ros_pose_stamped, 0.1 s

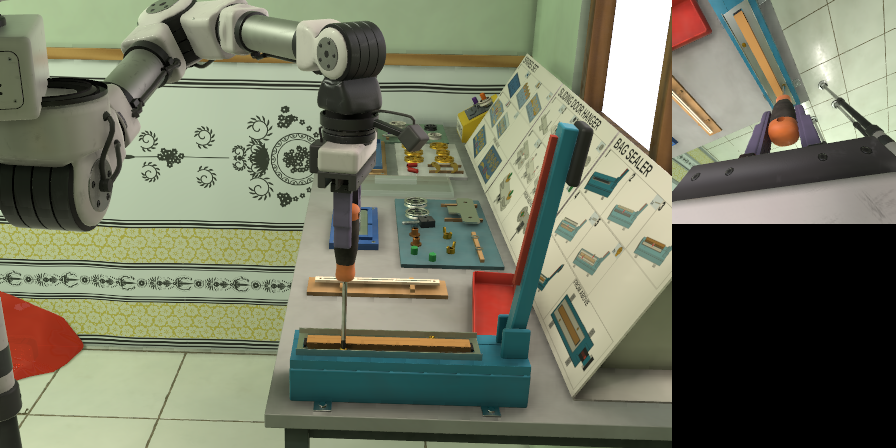R 577 -24 1056, 0 0 -100, -50 -87 0, 31. Base. Camera 311 -921 1423, 25 90 -36, 96 -27 1
pose: {position: {x: 0.5772, y: -0.0236, z: 1.0556}, orientation: {x: 0.966, y: -0.258, z: -0.002, w: 0.002}}
gripper: {position: 0.0313}
base: {forward: 0.0000, left: 0.0000, turn_left: 0.000}

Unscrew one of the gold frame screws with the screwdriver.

pose: {position: {x: 0.5775, y: -0.0228, z: 1.0526}, orientation: {x: 1.000, y: 0.019, z: -0.001, w: 0.003}}
gripper: {position: 0.0217}
base: {forward: 0.0000, left: 0.0001, turn_left: 0.000}
